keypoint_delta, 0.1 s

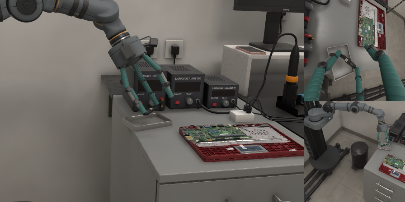R 30 346 1150, 54 81 -23, 74 -59 -34, 89. Base. Camera 424, 1 29 96, 100 -5 0

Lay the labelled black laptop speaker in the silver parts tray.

R492507514502497494493503492
